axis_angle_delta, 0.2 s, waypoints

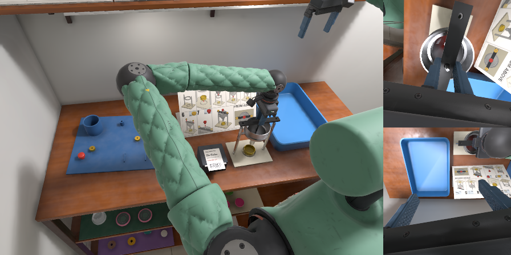R 583 -378 599, 0 0 -100, 0 100 0, 110. L 537 -216 247, 0 0 -100, 98 -22 0, 23. Base. Camera 16 380 1004, 59 -30 -75, -41 -91 4

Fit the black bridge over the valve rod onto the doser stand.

right position: 0.0 0.0 0.0; rotation: -0.57 -0.82 0.02 0.1
left position: 0.0 0.0 -0.4; gripper: 0.0
